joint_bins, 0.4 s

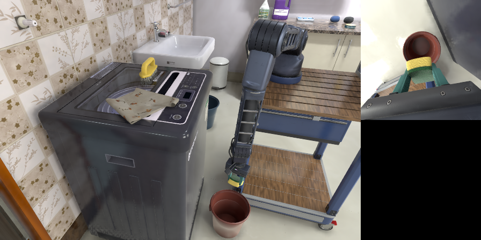R joints -74 72 -2 112 -26 -2 25, 306 434 455, 1 -2 -100, 96 -27 1, 49. Camera 322 1285 1391, 26 -78 -56, -95 -31 -1

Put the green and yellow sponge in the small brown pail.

122 171 122 94 140 106 129 111
